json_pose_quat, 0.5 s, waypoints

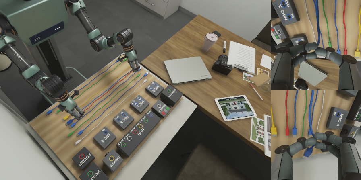R 641 -211 133, 40 3 -92, 88 26 39, 0, tips 0 -8 130, 12 4 131, -12 4 131. L 639 238 132, 40 0 -92, -87 30 -38, 0, tips 0 7 130, 12 -5 131, -12 -4 130. Base. Camera 1060 -330 1006, -30 44 -84, 74 66 8
{"right": {"position": [0.641, -0.211, 0.133], "rotation": [0.151, 0.594, 0.778, 0.135], "gripper": 0.000, "thumb": [0.000, -0.008, 0.130], "index": [0.012, 0.004, 0.131], "middle": [-0.012, 0.004, 0.131]}, "left": {"position": [0.639, 0.238, 0.132], "rotation": [0.165, -0.579, 0.789, -0.120], "gripper": 0.000, "thumb": [0.000, 0.007, 0.130], "index": [0.012, -0.005, 0.131], "middle": [-0.012, -0.004, 0.130]}, "base": [0.000, 0.000, 0.000]}

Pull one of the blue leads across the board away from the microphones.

{"right": {"position": [0.642, -0.210, 0.133], "thumb": [0.000, -0.002, 0.126], "index": [0.012, 0.000, 0.128], "middle": [-0.012, 0.000, 0.128]}, "left": {"position": [0.639, 0.239, 0.132], "thumb": [0.000, 0.001, 0.126], "index": [0.012, 0.001, 0.128], "middle": [-0.012, 0.001, 0.128]}, "base": [-0.096, 0.026, 0.001]}
